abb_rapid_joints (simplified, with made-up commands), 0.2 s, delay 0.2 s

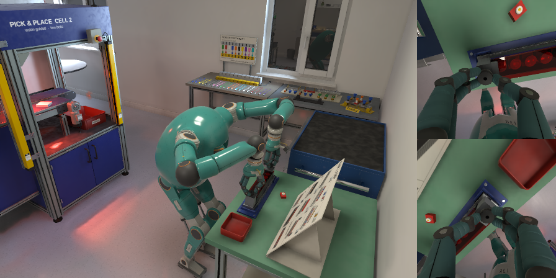R joints 104 84 -55 118 -74 100 17, 440 -251 105, 1 0 -100, -71 -71 -1, 18, tips 0 -18 145, 12 17 146, -12 17 146. L joints 128 46 -75 105 -73 91 -17, 433 8 102, 0 0 -100, -24 -97 0, 18, tips 0 18 145, 12 -18 146, -12 -17 146. Torso joints 381. Base. Camera 773 -1204 874, -45 77 -46, 86 51 1
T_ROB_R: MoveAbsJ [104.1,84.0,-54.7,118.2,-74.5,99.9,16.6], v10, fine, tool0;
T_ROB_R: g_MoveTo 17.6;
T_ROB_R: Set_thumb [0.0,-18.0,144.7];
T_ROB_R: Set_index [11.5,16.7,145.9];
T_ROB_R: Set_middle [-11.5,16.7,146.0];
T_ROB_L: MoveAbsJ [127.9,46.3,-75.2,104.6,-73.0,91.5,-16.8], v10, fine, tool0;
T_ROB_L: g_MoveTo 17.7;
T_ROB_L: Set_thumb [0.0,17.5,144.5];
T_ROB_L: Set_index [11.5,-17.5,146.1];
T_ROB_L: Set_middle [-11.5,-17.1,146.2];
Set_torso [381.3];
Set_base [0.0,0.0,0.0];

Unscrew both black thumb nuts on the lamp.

T_ROB_R: MoveAbsJ [100.2,83.0,-50.0,118.7,-75.3,101.5,-35.2], v100, fine, tool0;
T_ROB_R: g_MoveTo 3.0;
T_ROB_R: Set_thumb [0.0,1.0,136.6];
T_ROB_R: Set_index [11.5,2.7,140.9];
T_ROB_R: Set_middle [-11.5,2.9,141.0];
T_ROB_L: MoveAbsJ [131.3,47.0,-80.2,104.4,-70.9,88.0,34.6], v100, fine, tool0;
T_ROB_L: g_MoveTo 2.8;
T_ROB_L: Set_thumb [0.0,-1.3,136.5];
T_ROB_L: Set_index [11.5,-2.9,140.9];
T_ROB_L: Set_middle [-11.5,-1.3,140.2];
Set_torso [383.0];
Set_base [-0.1,0.2,0.0];
